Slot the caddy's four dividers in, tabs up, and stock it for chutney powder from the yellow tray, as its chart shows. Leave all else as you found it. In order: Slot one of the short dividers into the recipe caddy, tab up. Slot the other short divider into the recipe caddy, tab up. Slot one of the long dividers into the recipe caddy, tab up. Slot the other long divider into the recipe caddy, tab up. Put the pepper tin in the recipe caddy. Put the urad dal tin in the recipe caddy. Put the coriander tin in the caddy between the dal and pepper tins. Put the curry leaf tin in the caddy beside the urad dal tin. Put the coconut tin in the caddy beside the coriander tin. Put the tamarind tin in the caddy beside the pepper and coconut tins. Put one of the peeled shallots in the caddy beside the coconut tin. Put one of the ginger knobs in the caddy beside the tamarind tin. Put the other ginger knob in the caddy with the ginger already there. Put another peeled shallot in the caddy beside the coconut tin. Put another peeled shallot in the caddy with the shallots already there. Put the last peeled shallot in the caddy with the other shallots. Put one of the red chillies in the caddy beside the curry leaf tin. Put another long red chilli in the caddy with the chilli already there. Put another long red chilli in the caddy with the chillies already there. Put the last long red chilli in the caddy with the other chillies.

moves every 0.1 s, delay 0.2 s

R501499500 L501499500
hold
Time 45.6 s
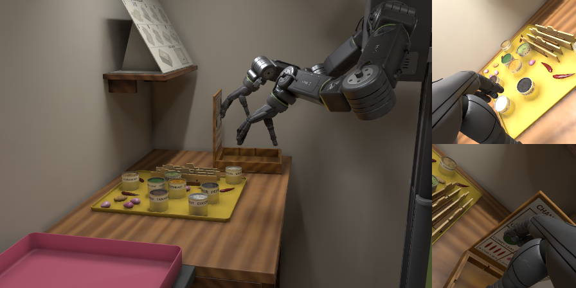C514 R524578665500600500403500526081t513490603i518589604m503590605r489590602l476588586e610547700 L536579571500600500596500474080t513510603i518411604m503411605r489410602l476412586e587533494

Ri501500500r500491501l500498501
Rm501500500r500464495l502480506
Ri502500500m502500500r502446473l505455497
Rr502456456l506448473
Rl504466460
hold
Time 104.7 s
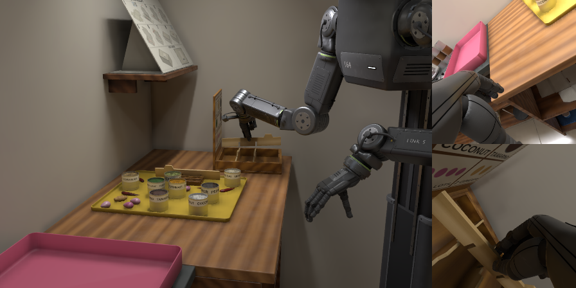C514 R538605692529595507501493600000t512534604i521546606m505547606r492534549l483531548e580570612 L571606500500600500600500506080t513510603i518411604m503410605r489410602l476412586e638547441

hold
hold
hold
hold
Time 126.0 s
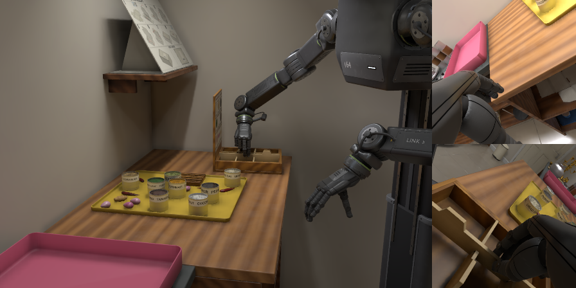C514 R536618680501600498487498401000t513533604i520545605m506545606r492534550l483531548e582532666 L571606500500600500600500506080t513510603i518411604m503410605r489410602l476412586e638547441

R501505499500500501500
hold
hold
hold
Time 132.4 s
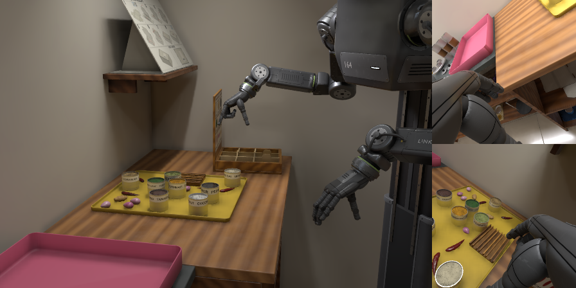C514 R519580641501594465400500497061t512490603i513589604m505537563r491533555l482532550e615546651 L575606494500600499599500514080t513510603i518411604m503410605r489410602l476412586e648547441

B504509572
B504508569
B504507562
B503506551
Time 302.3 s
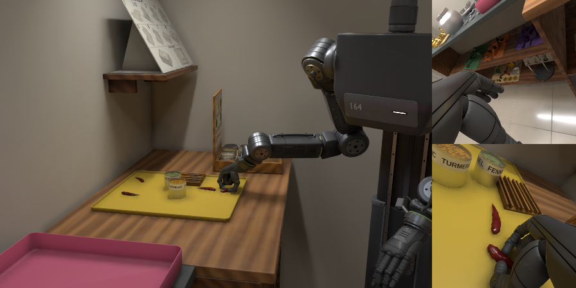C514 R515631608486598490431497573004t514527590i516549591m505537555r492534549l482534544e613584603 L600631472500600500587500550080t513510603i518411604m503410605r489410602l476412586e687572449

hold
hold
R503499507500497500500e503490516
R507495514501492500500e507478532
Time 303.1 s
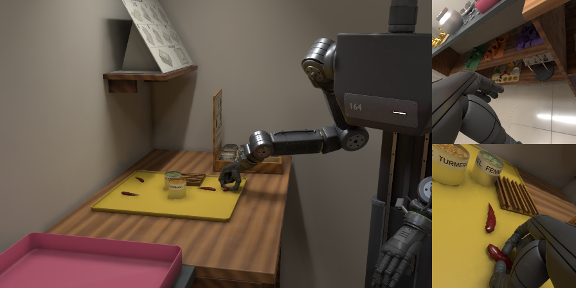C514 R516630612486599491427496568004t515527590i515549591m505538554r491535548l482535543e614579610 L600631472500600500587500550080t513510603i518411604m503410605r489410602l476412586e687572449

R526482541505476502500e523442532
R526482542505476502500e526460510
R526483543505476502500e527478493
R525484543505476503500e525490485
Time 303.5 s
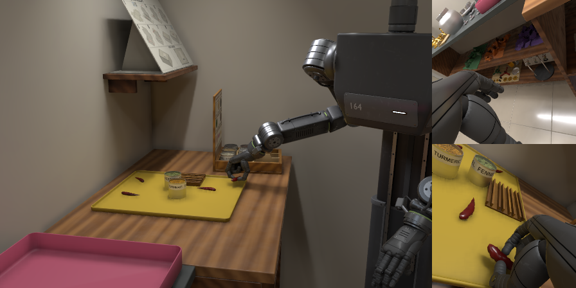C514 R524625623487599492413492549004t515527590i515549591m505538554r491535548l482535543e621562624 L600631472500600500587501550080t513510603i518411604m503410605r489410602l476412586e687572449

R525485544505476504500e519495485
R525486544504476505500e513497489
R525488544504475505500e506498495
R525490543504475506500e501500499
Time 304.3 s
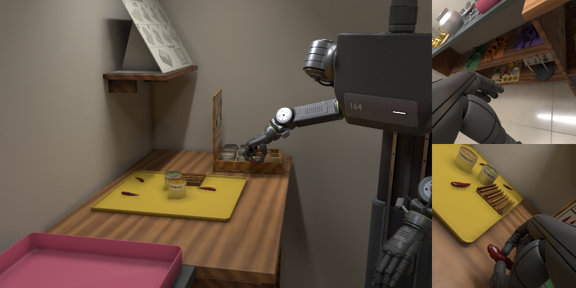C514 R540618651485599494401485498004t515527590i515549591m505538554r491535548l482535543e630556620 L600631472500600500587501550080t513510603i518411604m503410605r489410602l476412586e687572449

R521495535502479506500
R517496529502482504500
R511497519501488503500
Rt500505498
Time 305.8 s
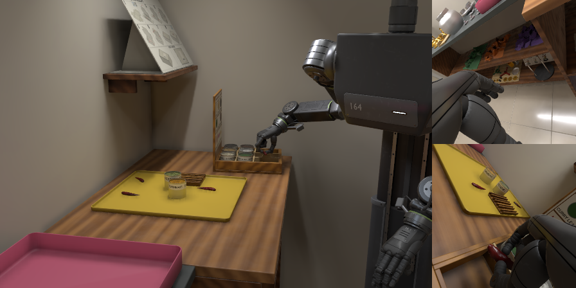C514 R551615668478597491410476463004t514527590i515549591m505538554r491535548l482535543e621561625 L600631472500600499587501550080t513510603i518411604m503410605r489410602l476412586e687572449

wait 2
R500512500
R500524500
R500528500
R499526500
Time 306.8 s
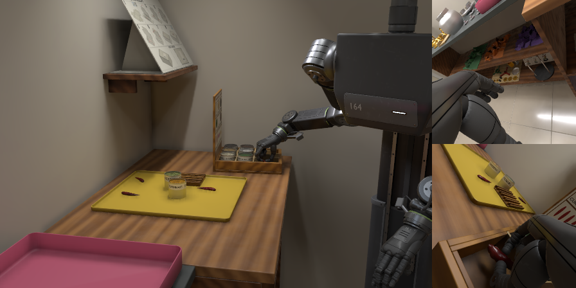C514 R551624668478597491410476463004t514527590i515549591m505538554r491535548l482535543e617565624 L600631472500600499587501550080t513510603i518411604m503410605r489410602l476412586e687572449

hold
hold
hold
Rt500503499i500498500
R500499500t500499500i500499500
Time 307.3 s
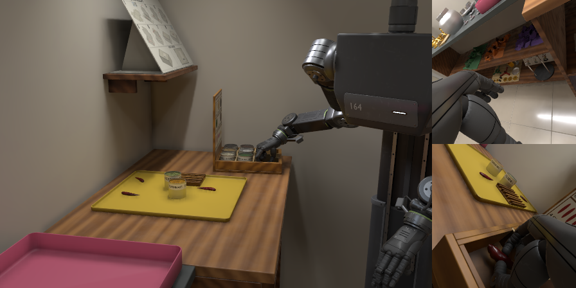C514 R551626668478597491410477463004t514527590i515549591m505538554r491535548l482535543e616566624 L600631472500600499587501550080t513510603i518411604m503410605r489410602l476412586e687572449

Ri500501500
R500497500t500498500i500502500
R500489499t500497500i499505500m500500502r500500501l500500501
R499481499t500498500i499505500m500499504r500498503
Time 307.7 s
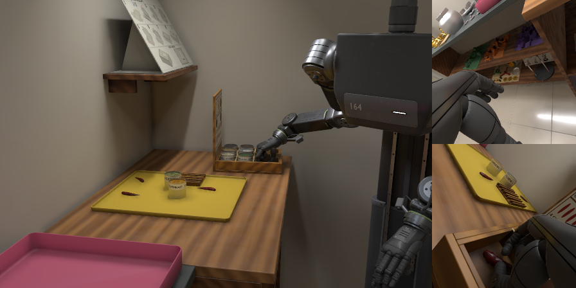C514 R551626668478597491410477463005t514526590i515549592m505538554r491535548l482535543e616566624 L600631472500600499587501550080t513510603i518411604m503410605r489410602l476412586e687572449

R498475497m500500505r500499505l500498504
R493473494501498499500m500500505l500499503
R481479483501494498500m500500504r500500503
R468486471502489497500m500499503l500500501
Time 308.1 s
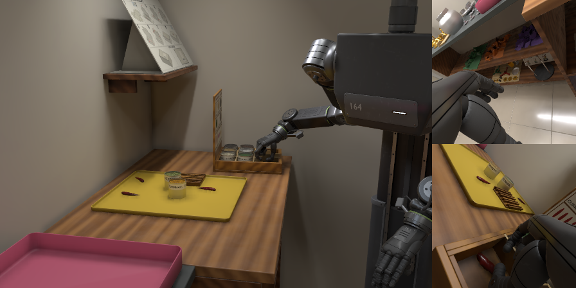C514 R551621668479597491410477463009t514524590i515555592m505537558r491534552l482534546e618564624 L600631472500600499587501550080t513510603i518411604m503410605r489410602l476412586e687572449

R456493459502485496500m500500502r500500502l500500501
R448497452502482496500l500500501
R444499448503481496500r500500502l501500501e474500516
R442499447503481496500l501500501
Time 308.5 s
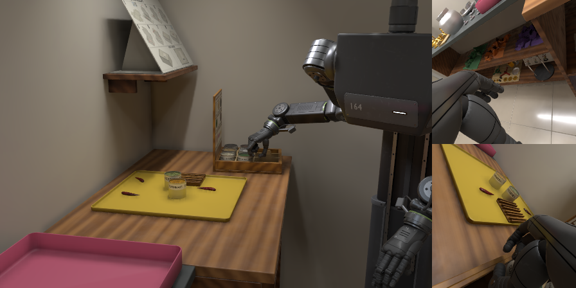C514 R541617659483598491414481453009t514524590i514555592m505536562r491534554l481533548e618562626 L600631472500600499587501550080t513510603i518411604m503410605r489410602l476412586e687572449

R442499446503481495500
R442498446504481496500l500500501
R442498445504480496500
R443499445504480496500
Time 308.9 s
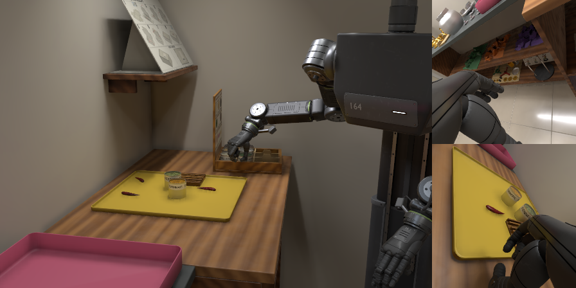C514 R523617643490599491425487435010t514524590i514555592m505537562r492534556l482533549e609562631 L600631472500600499587501550080t513510603i518411604m503410605r489410602l476412586e687572449

R443499446504481497500
R445499448504481497500
R451498454504483498500e441497507
R460498462504486498500
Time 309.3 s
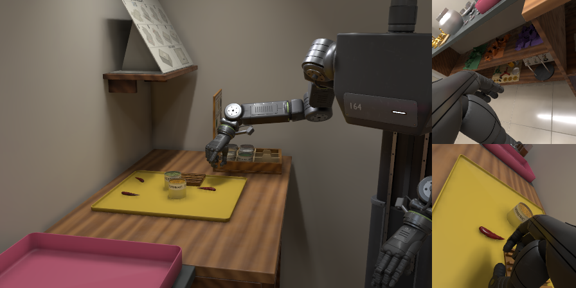C514 R506617627496600494440493421010t514524590i514555592m505537562r492534556l482533549e593563636 L600631472500600499587501550080t513510603i518411604m503410605r489410602l476412586e687572449

R474498475
hold
hold
R499499498
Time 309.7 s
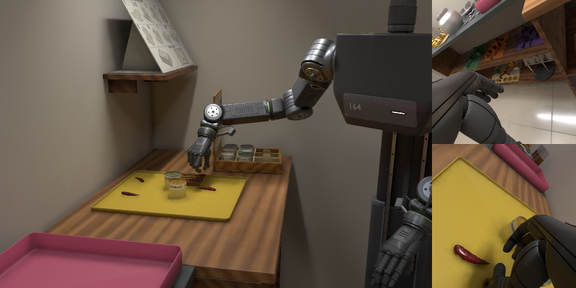C514 R493617616499600498451498413010t514524590i514555592m505537562r491534556l482533549e576562638 L600631472500600499587500550080t513510603i518411604m503410605r489410602l476412586e687572449

hold
hold
R511506494t500497500i500503500
R520513490
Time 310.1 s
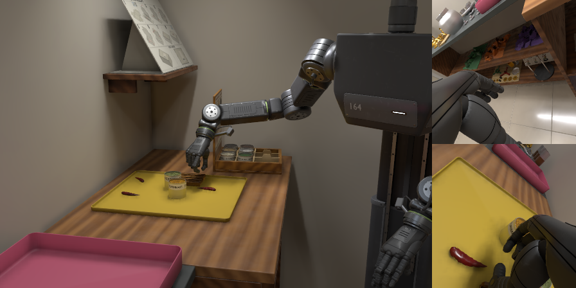C514 R493616615499600498452498412010t514524590i514555592m505537562r492534556l482533549e574562638 L600631472500600499587500550080t513510603i518411604m503410605r489410602l476412586e687572449

R523524490t500497500i500503500
R518531492500501500500
R511531495
R505527497
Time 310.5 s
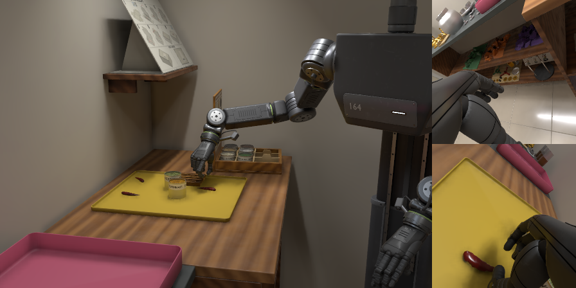C514 R497621613499600498452498412014t514521590i514558592m505537562r491534556l482533549e578564637 L600631472500600499587500550080t513510603i518411604m503410605r489410602l476412586e687572449

R502520498
R501516500
hold
R501505500
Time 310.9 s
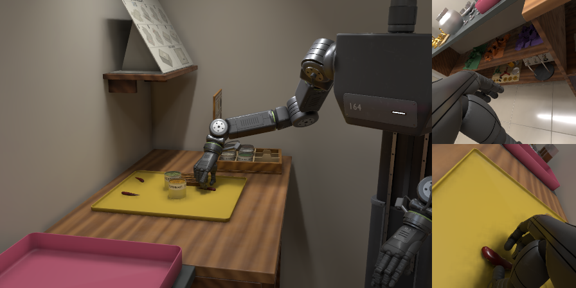C514 R499629612499600498451498413015t514520590i514558592m505537562r491534556l482533549e580567634 L600631472500600499587500550080t513510603i518411604m503410605r489410602l476412586e687572449

hold
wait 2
Rt500505500i500495500l500499501
hold
Ri500495500
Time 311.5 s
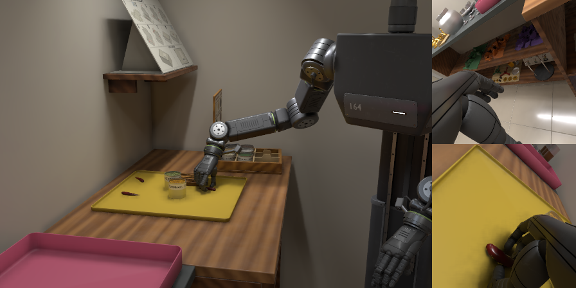C514 R499631612499600498451498413015t514520590i514558592m505537562r491534556l482533549e579568634 L600631472500600499587500550080t513510603i518411604m503410605r489410602l476412586e687572449

R500501500i500495500
Rt500501500i500495500
Rt500502500i500497500
Rt500499499i500499499
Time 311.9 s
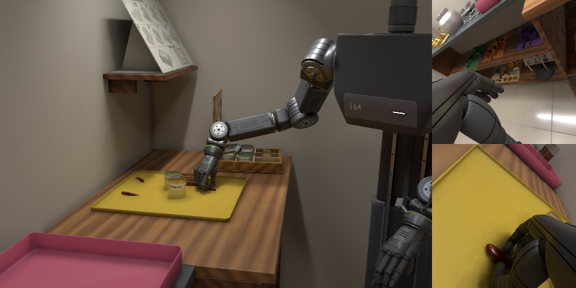C514 R499631612499600498451498413007t514525590i515553592m505537562r492534556l482532550e579569633 L600631472500600499587500550080t513510603i518411604m503410605r489410602l476412586e687572449

Rt501502498i501497498m500500497r500500498l501500498
hold
Rt501504499i501496499r500500497
Rm500500497l501500498
Rr500500498
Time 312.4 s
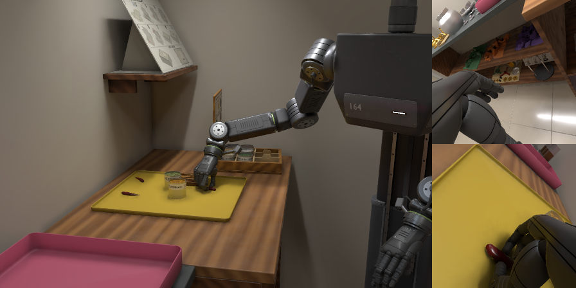C514 R499632612499600498451498413006t515525589i515551591m505537560r492534554l482532549e579569633 L600631472500600499587500550080t513510603i518411604m503410605r489410602l476412586e687572449

Rt500503499m500500497r500500498l501500498
Rm500500497r500500498l500500498
hold
R505499503500501501500r500501498l500501499
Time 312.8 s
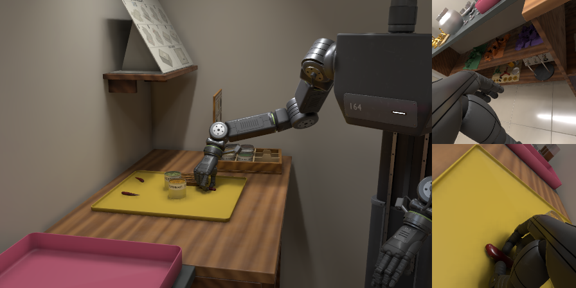C514 R499631612499600498451498413006t515526590i516550591m505537557r492533552l483532547e579569633 L600631472500600500587500550080t513510603i518411604m503410605r489410602l476412586e687572449

R513497510499504501500
R524493520498508502500
R536489530497512502500
R545486538496515503500t500504499i500496499r500501499l500501499e556497493
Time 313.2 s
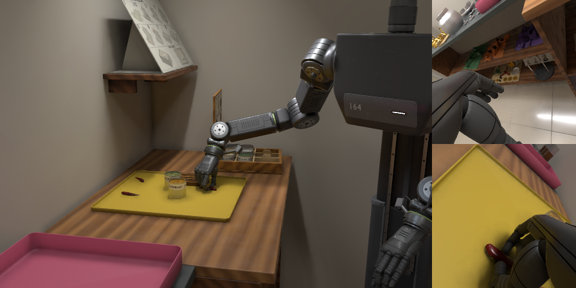C514 R500631613498600498450497413005t515526590i516550591m505537555r492534550l482533545e581568634 L600631472500600500587500550080t513510603i518411604m503410605r489410602l476412586e687572449

R551485543496517503500e560500486
R555484545496518503500e560498482
R556484546496518504500
R556483548496518504500
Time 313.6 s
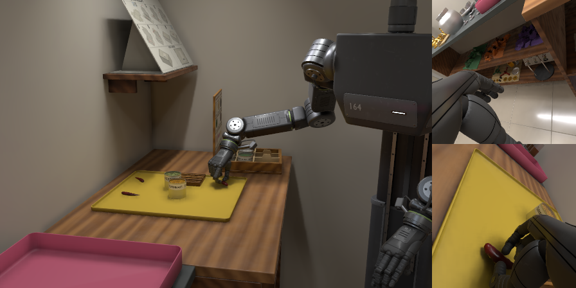C514 R512628623495600494439492421005t515526590i515550592m505537555r492535549l482534544e596568632 L600631472500600499587500550080t513510603i518411604m503410605r489410602l476412586e687572449

R555483548496519504500
R553484550496519504500
R552485552497519504500
R547486554497518504500
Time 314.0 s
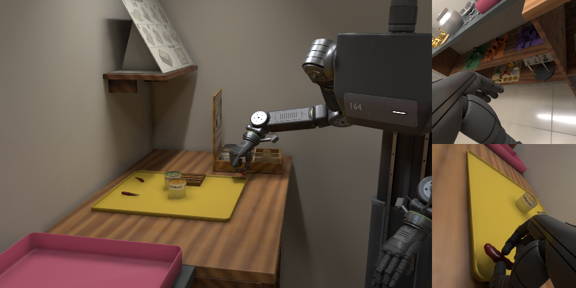C514 R529622637489599491425486435005t515526590i515550592m505537555r492535549l482534544e613565626 L600631472500600499587501550080t513510603i518411604m503410605r489410602l476412586e687572449

R542486557498517504500
R534488555498515504500
R525491550499513503500
R515494538499509502500
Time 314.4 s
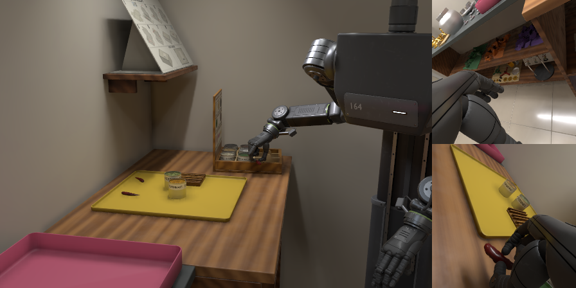C514 R544618654483598490415480452005t515526590i515550592m505537555r492535549l482534544e622563622 L600631472500600500587501550080t513510603i518411604m503410605r489410602l476412586e687572449

R508497523
hold
hold
hold
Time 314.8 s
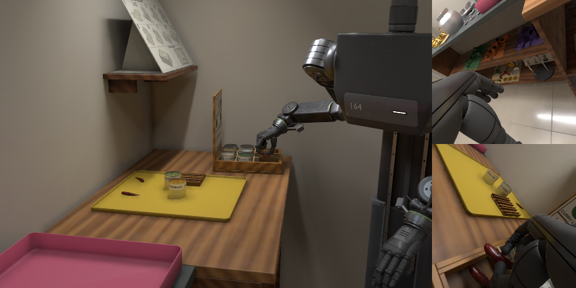C514 R551616667479597491410477462005t515526590i515550592m505537555r492535549l482534544e621561624 L600631472500600499587501550080t513510603i518411604m503410605r489410602l476412586e687572449

hold
R499511500
R499522500
R498527499
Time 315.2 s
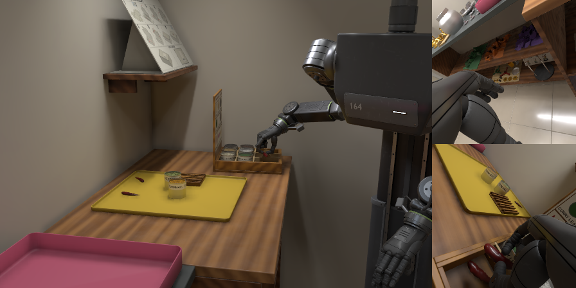C514 R551616668479597491410477463005t515526590i515550592m505537555r492535549l482534544e620561625 L600631472500600499587501550080t513510603i518411604m503410605r489410602l476412586e687572449

R499524499
R499520499
R499516499
R499511499501501500500
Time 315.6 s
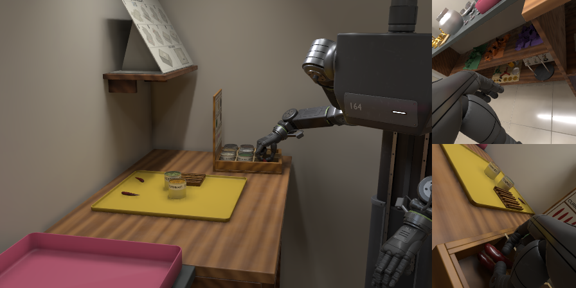C514 R551623668479597491410477463005t515526590i515550592m505537555r492535549l482534544e618564624 L600631472500600499587501550080t513510603i518411604m503410605r489410602l476412586e687572449

hold
hold
R500500499500500500500
hold
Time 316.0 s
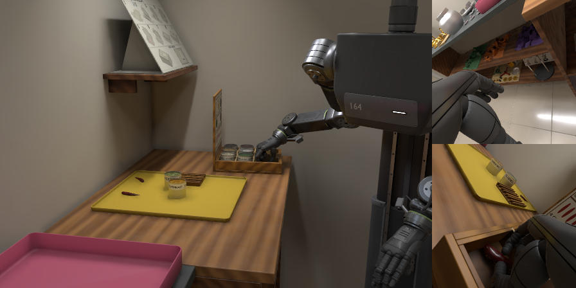C514 R551627668479597492410477463005t514526590i515550592m505537555r492535549l482534544e616566624 L600631472500600499587501550080t513510603i518411604m503410605r489410602l476412586e687572449

hold
R500499500t501503499
Rt500501500i500499500
R500498500t500499500i500501500
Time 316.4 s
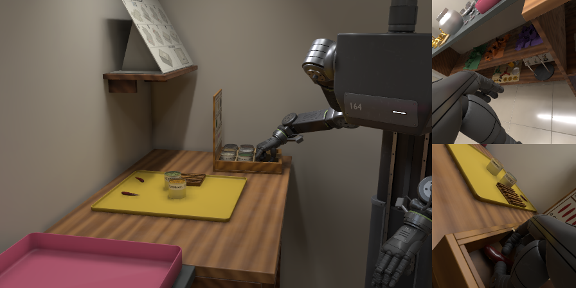C514 R551627668479597491410477463005t514526590i515550592m505537555r492535549l482534544e616566624 L600631472500600499587501550080t513510603i518411604m503410605r489410602l476412586e687572449

R500497500i500502500
R500490499t500498500i500503500
R499482499t500497500i500505500m500500502r500500502l500500501
R498476499t500499500i499504500m500500505r500500503l500498502e511488502
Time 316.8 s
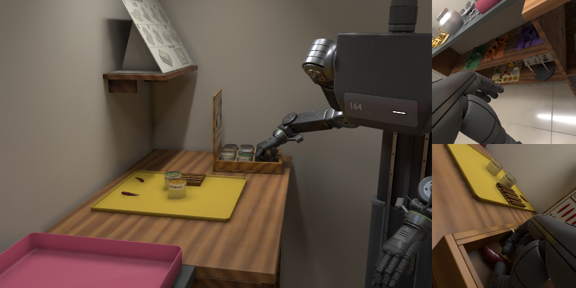C514 R551626668479597491410477463006t515525590i515551592m505537555r492535549l482534544e616566624 L600631472500600499587501550080t513510603i518411604m503410605r489410602l476412586e687572449

R495474497501500500500m500500505r500500503l501498503e512487502
R485477489503500500500m500500505r500500503l501498503
R472482480506500500500l500500501e507501494
R457487470509501499500m500500502l500500502e500515487
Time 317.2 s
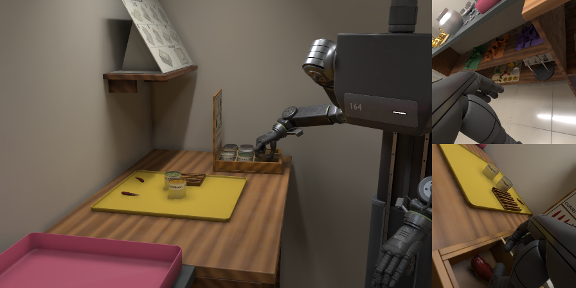C514 R550619668479597492410477463010t514524590i514555592m505537559r492535552l482533547e619563624 L600631472500600499587501550080t513510603i518411604m503410605r489410602l476412586e687572449

R446490465511501499500r500500502e492523486
R439492464512501499500m500500501e485521492
R435494466511501499500l500500501e479516501
R433495470510501499500r500499501e471512509
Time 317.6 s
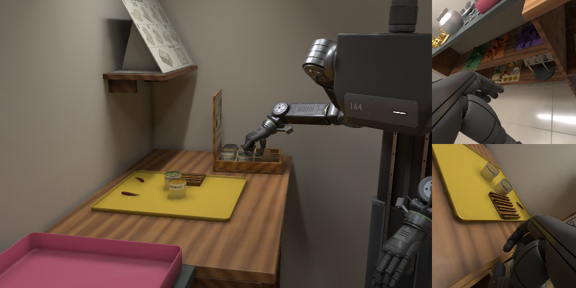C514 R538615660480598501409482462010t514524590i514556592m505537562r492535554l482532549e620565622 L600631472500600499587501550080t513510603i518411604m503410605r489410602l476412586e687572449

R431497474509501500500
R430498477508500500500
R429499479507500500500
R428500481506500500500
